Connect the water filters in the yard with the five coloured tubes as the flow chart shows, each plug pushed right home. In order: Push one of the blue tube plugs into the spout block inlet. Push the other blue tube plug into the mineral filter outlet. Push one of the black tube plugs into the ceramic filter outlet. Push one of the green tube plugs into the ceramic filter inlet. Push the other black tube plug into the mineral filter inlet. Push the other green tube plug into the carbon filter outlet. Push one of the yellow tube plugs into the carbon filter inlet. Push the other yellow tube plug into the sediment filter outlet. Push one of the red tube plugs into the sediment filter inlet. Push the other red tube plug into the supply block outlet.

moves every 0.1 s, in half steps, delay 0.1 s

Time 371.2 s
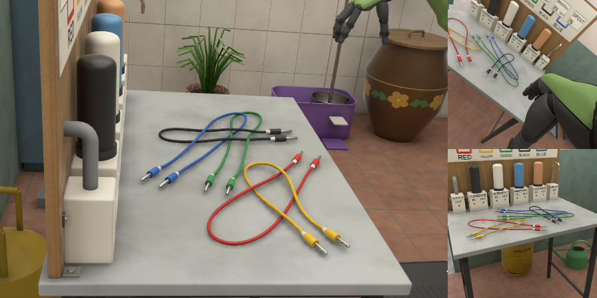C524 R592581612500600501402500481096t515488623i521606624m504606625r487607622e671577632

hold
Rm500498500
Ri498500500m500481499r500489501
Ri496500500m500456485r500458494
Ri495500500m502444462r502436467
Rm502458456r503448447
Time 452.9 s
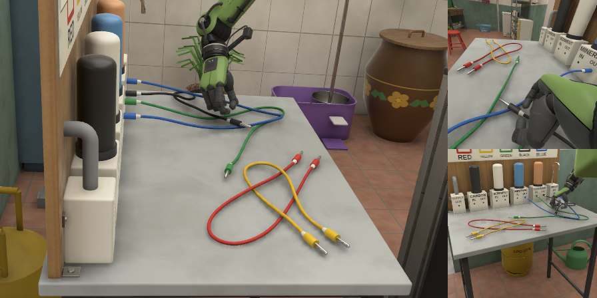C524 R515626583540590485466500406009t518530606i518564608m506543574r490540566e545528614

R502520492504500512500t500500501i500499500m500500501r500500501
R502516498502502508500t500501499i500497499m500501500r500500499
R500510500t500499501i500501501m500500501r500500501
R500504500500500502500
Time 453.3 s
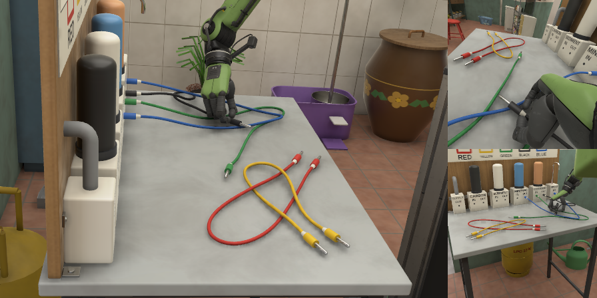C524 R515631581533594489467500406006t518531606i518562607m506543574r490540566e545528614

hold
hold
hold
hold
Rt500505500i500494500
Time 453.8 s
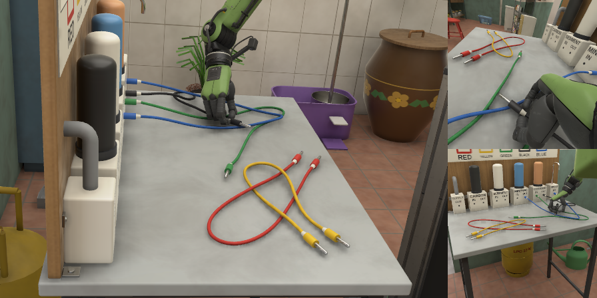C524 R515631581532594489467500406007t518531607i518563608m506543574r490540566e545529614

hold
hold
Ri501494500
Rt500499499i501496498r500500499
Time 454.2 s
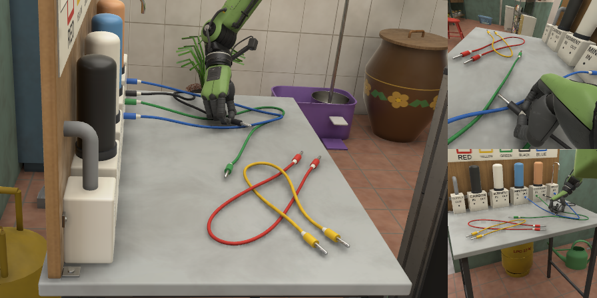C524 R515631581533594489467500406001t518535607i518559609m506543574r490540566e545529614

Rt500502498i501495497m500500498r500500498
R500492500500500498500t500504497i501494496m500500497r500500497
R500480500498498492500t501505497i501494497m500500497r500500497
R500466500494496484500t501505498i501495498m500500497r500500497
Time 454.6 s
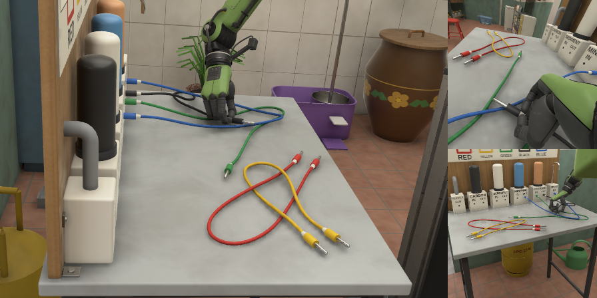C524 R515631581533594488467500406000t517535606i519555607m506543573r490540565e545528614

R500458500492498478500t501506497i501494497m500500497r500500497
R500462500494498482500t501507497i501494497m500500497r500501498
R502480500496498490500t501506498i501495498r500501498
Rt500506498i501495498m500501498
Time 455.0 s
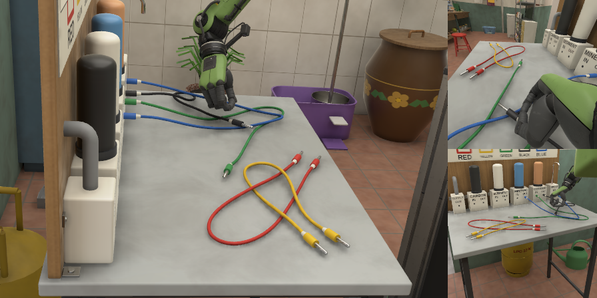C524 R515623581545588485468500405000t518539604i520550605m506543569r490540561e543526612

Rt499502502i499501502m500500506r500499506
Rt499503502i499501502r500499506
Rt500503501
Rt501504497i501495497m500501501r500500501
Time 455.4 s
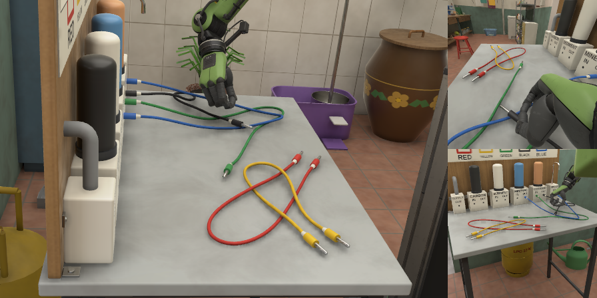C524 R515622581546587484469499405000t517540606i519552608m507543572r490540565e543526612

Rt501505496i501493496m500500497r500500497
Rt501501498i501496498m500500498
R500502502500502500500t500500499i500499499m500499498r500500498
R500508504500506500500t500494501i499507501m500500501r500500501
R502512506502508502500t500490500i499514501m500500502r500500503
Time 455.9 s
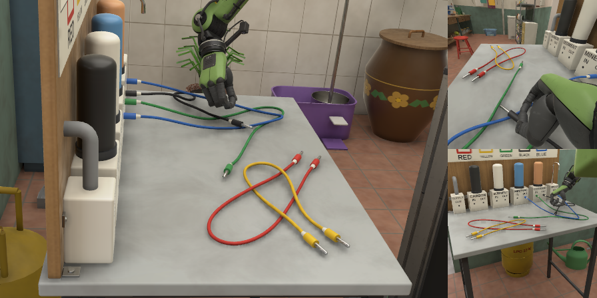C524 R515622581546587484468499405000t518540606i519551607m507543571r490540563e543526612

R502514504502508502500t500489501i498515500
R500510502t500492501m500501502
R500504500t500496500i499504500
hold
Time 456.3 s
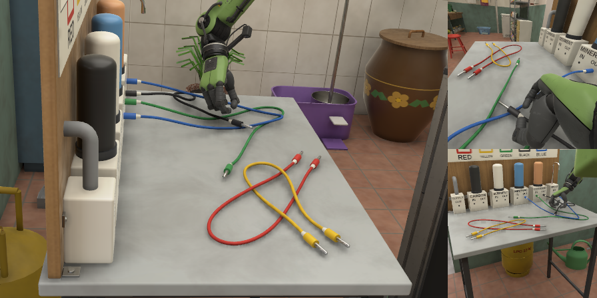C524 R515625582544588483463500407011t517529607i518566607m507543573r490540566e545528614

R500500500500500500500
R500500500t500501500i500499500
R500506496502500502500i500498499
R502514490502502506500t500507498i501494497m500500498r500500498
R502520490504504508500t500502499i500497499m499500500r500500499
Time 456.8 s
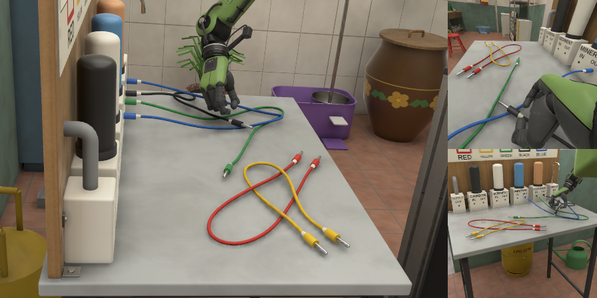C524 R515625582543589483463500407012t518528606i517566608m507544574r490540566e545528614

R500524494504506510500t500506498i501494498m500500498r500500498
R500522498504506508500t500499500i500500501m500500501r500500501
R500518498502506506500t501504499i501495499m500500498r500500499
R500510498502504504500t500497502i499502502m500500502r500500502
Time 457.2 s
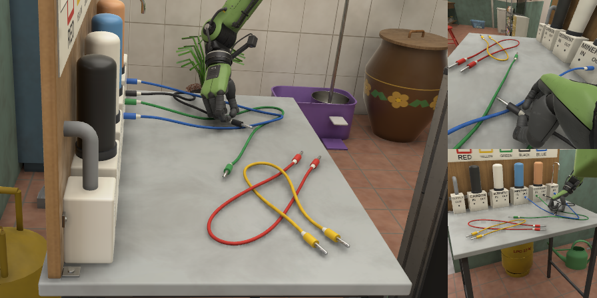C524 R515630580537591484460501409004t518533605i518561606m506544573r490540564e546529615

R500504500
Rm500500502
hold
hold
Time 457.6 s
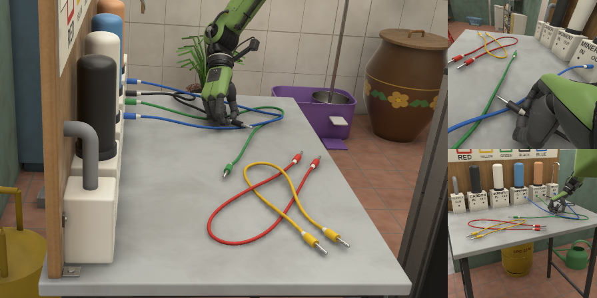C524 R515632580535592484458501409008t518531607i518563608m506544574r490540566e547530615

hold
Rt500505500i501495500
hold
Ri501495500
Rt500502500i500495500
Ri500495500
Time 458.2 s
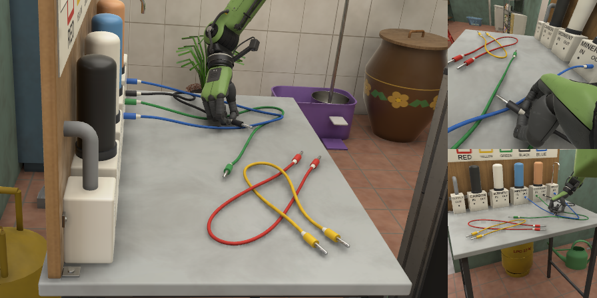C524 R515632580535592484458501409001t518535607i519558608m506544574r490540566e547530615

Rt500502500i501495500
Rt500501498i501496498r500500499
Rt501509494i502490494m500500497r500500497
Rt502516490i503485489
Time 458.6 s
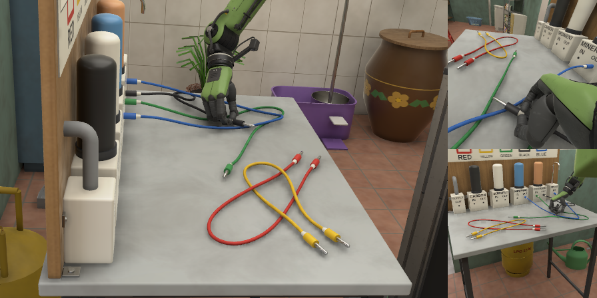C524 R515632580535592484458501409000t517535607i519555609m506544574r490540566e547530615

Rt502517490i503484489m500500497r500500497
Rm500500497r500500497
Rm500500497
Rt502517490m500500497r500500497
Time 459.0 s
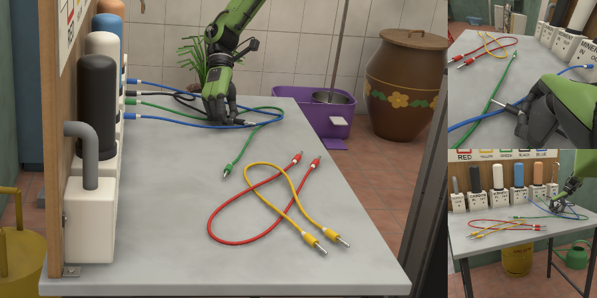C524 R515632580535592484458501409000t518536606i519553608m507544571r490540562e547530615

Rm500500497r500500497
hold
Ri503484489m500500497r500501497
hold
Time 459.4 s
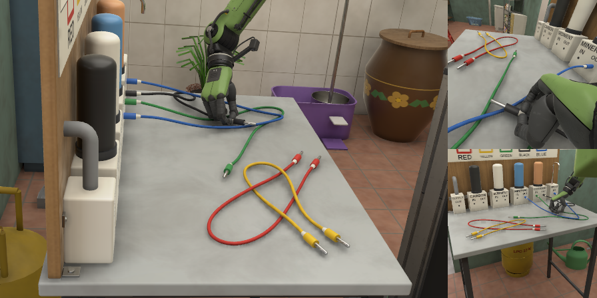C524 R515632580535592484458501409000t518536606i519553608m507544567r490540559e547530615

R500498500500498500500m500500497
R500486500496496494500t502518489m500501498r500501499
R500474500494496488500
R500462500492498482500
